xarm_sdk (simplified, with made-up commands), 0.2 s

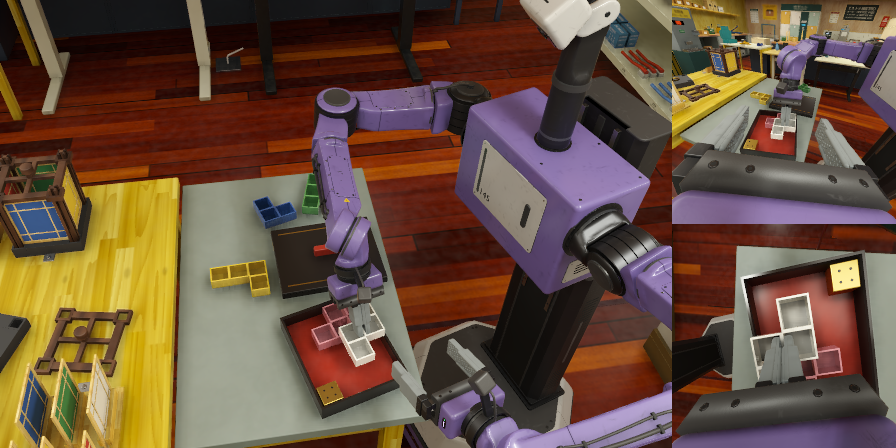R 473 52 72, 1 34 -94, 100 -3 0, 4. L 472 262 254, 7 -98 -19, -99 -4 -12, 94. Base. Camera 818 673 1090, -30 -63 -72, -90 43 0
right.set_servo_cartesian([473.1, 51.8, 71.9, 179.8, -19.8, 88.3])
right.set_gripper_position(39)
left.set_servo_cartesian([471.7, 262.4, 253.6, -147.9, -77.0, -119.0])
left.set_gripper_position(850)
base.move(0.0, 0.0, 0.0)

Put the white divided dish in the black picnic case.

right.set_servo_cartesian([472.7, 52.1, 67.7, 179.8, -19.8, 88.2])
right.set_gripper_position(2)
left.set_servo_cartesian([471.4, 262.1, 253.8, -147.8, -76.9, -119.1])
base.move(-0.1, 0.0, 0.0)
